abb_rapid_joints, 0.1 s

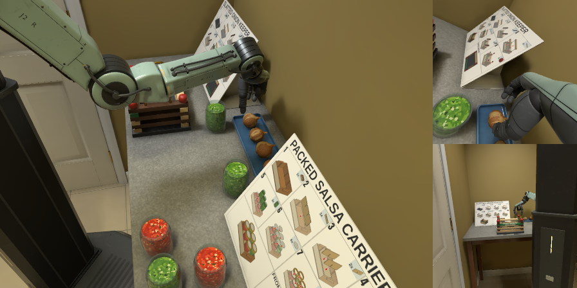R joints -48 26 71 25 -70 -45, 433 530 107, -1 -1 -100, 0 100 -1, 62, tips 19 16 149, 31 97 150, 8 97 150, -14 48 80. Torso joints 828. Base. Camera 674 -304 711, -28 68 -68, 91 40 2
MoveAbsJ [-47.6,25.7,71.3,25.3,-70.5,-45.1], vmax, fine, tool0;
g_MoveTo 61.6;
Set_thumb [19.3,15.8,148.7];
Set_index [30.8,96.5,150.0];
Set_middle [8.0,96.5,149.8];
Set_ring [-13.6,48.1,79.6];
Set_torso [828.2];
Set_base [0.0,0.0,0.0];

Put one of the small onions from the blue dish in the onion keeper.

MoveAbsJ [-46.8,27.1,67.2,26.0,-67.9,-47.4], vmax, fine, tool0;
g_MoveTo 61.8;
Set_thumb [19.4,16.0,148.6];
Set_index [30.8,97.1,150.0];
Set_middle [8.0,96.3,149.7];
Set_ring [-13.6,48.1,79.7];
Set_base [-0.1,0.0,0.0];
